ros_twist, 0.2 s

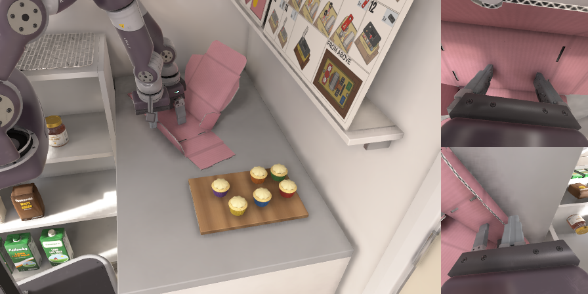R 432 11 60, 9 29 -95, -98 22 -2, 0. L 539 87 16, 11 0 -99, 0 100 0, 87. Base. Camera 136 -839 683, 42 66 -63, 86 -51 4

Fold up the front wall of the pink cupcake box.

right_twist: {linear: {x: 0.042, y: -0.007, z: 0.012}, angular: {x: -0.12, y: -0.09, z: 0.68}}
right_gripper: {position: 0.000}
left_twist: {linear: {x: 0.000, y: 0.000, z: 0.000}, angular: {x: 0.00, y: 0.00, z: 0.00}}
left_gripper: {position: 0.088}
cmd_vel: {linear: {x: 0.000, y: 0.000}, angular: {z: 0.00}}
